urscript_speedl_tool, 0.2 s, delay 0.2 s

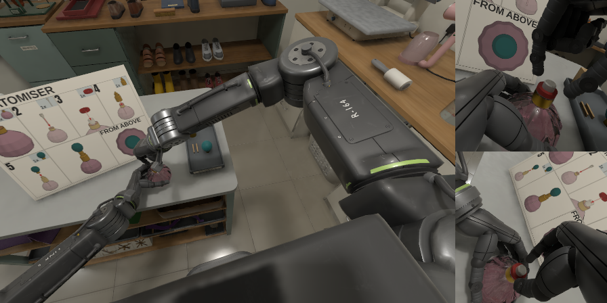R -226 470 284, -2 100 1, -96 -2 26, 15, tips 13 20 105, 13 58 106, 6 38 53, -9 36 48, -19 35 43. L -223 533 286, 69 47 55, 62 0 -78, 69, tips 13 3 104, 18 -76 106, 4 -81 105, -10 -79 102, -23 -76 91. Base. Camera 568, 0 82 57, 100 0 0

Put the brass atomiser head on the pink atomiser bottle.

speedl(in_tool([-0.156, -0.023, -0.039, -0.20, 0.40, 0.49]), a=5) # right
rq_move(172) # right
set_thumb([0.000, 0.000, 0.000]) # right
set_index([0.000, 0.000, 0.000]) # right
set_middle([-0.005, -0.004, 0.015]) # right
set_ring([0.000, -0.011, 0.010]) # right
set_little([0.000, 0.000, 0.000]) # right
speedl(in_tool([0.000, 0.000, 0.000, 0.00, 0.00, 0.00]), a=5) # left
rq_move(85) # left
set_thumb([0.000, 0.000, 0.000]) # left
set_index([0.000, 0.000, 0.000]) # left
set_middle([0.000, 0.000, 0.000]) # left
set_ring([-0.001, -0.009, -0.003]) # left
set_little([0.000, 0.000, 0.000]) # left
set_base([0.000, 0.000, 0.00])
